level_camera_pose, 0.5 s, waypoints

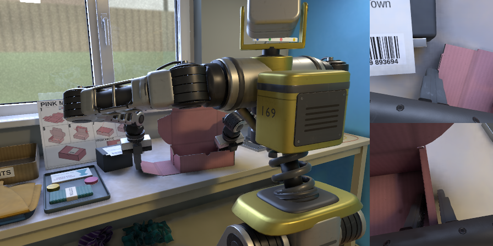R 166 397 1132, -7 81 58, 93 -16 33, 23. L -194 398 1019, -2 98 21, 95 -5 31, 0. Base. Camera 420, 0 22 98, 100 2 0
R541599533493581558593484533023 L451600505498598521595495531000 B500500500

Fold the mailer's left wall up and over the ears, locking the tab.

R541603533494580560593483532023 L459585507531590531587460528000
